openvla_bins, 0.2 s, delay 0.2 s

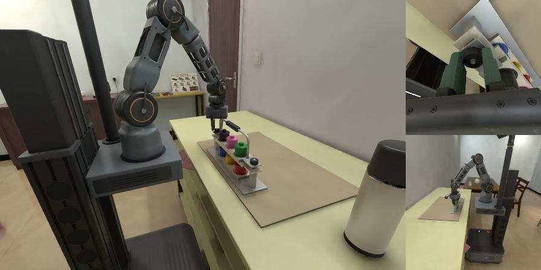R 68 -36 869, 3 94 34, 98 5 -21, 26. Base. Camera 1181, -4 -93 -37

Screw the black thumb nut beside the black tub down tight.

128 128 128 125 57 99 110 128 128 128
